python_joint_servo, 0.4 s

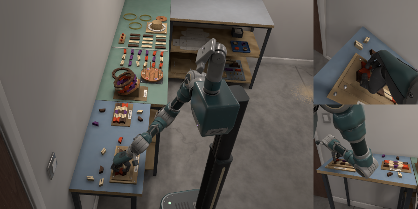R joints 20 14 -49 104 -6 -87 63, 485 18 31, -1 7 -100, 98 -21 -2, 7, tips 18 31 107, 18 60 108, 6 45 63, -10 42 56, -22 41 51. Torso joints 826. Base. Camera 570 1023 1433, -18 -72 -67, -98 20 5
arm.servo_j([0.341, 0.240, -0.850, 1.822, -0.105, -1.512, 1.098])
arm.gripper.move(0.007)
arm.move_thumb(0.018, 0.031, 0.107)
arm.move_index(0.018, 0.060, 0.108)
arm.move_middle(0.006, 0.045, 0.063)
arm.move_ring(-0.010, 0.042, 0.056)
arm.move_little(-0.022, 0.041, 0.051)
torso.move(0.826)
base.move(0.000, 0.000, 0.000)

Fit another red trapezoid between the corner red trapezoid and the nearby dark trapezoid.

arm.servo_j([0.340, 0.235, -0.849, 1.819, -0.110, -1.515, 1.104])
arm.gripper.move(0.005)
arm.move_ring(-0.010, 0.043, 0.056)
arm.move_little(-0.021, 0.040, 0.051)
